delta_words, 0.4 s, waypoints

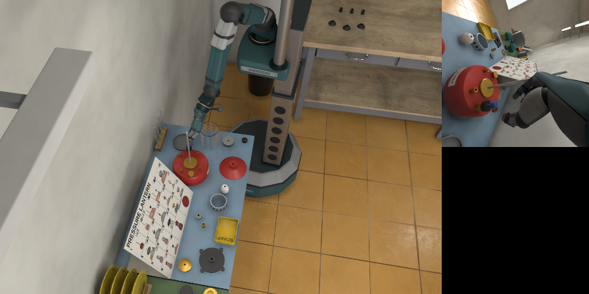R -150 1579 1189, -51 86 -11, -11 -19 -98, 23, tips 15 20 124, 15 74 125, 6 43 74. Base. Camera 1763, 0 81 58, 100 0 0

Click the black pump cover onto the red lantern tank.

R left 2 up 4 away 2 tipnear 6 cw 11 tipright 12 open 1t500500500i500500499m500500500 B500500500
